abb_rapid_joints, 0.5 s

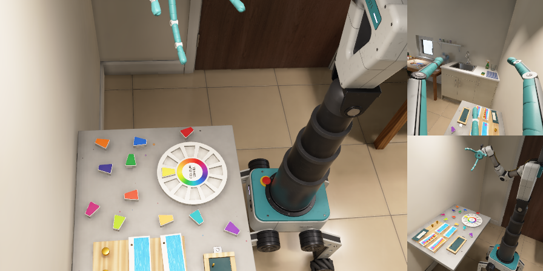R joints 52 29 -25 115 122 -69 79, 448 94 612, -27 96 -7, 91 23 -36, 175, tips 0 -96 200, 83 48 200, -83 48 200. Torso joints 449. Base. Camera 515 744 1251, -10 -53 -84, -99 4 9
MoveAbsJ [51.7,28.6,-24.5,115.4,122.1,-68.7,79.3], vmax, fine, tool0;
g_MoveTo 174.9;
Set_thumb [0.0,-96.2,199.6];
Set_index [83.2,48.0,199.6];
Set_middle [-83.2,48.0,199.6];
Set_torso [448.9];
Set_base [0.0,0.0,0.0];

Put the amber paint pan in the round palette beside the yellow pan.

MoveAbsJ [52.4,27.8,-25.7,115.5,120.9,-68.1,80.0], vmax, fine, tool0;
Set_base [0.0,34.1,-0.1];
